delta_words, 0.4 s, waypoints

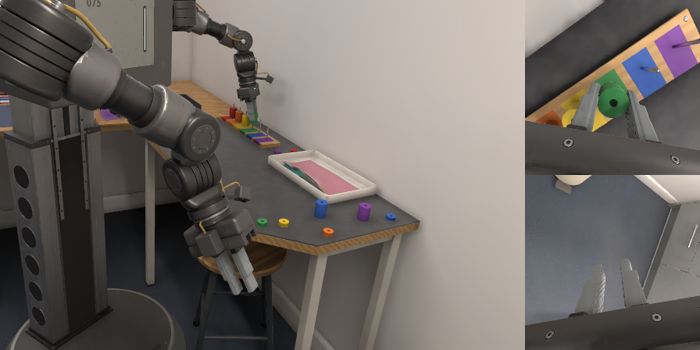R 15 473 623, 48 85 -22, 77 -53 -35, 21. L 14 492 1699, 25 96 -8, -29 0 -96, 31. Base. Camera 563, 4 40 92, 100 -10 0

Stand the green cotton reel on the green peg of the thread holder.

R right 0 tipaway 0 L down 26 tipaway 0 close 10 B500500500
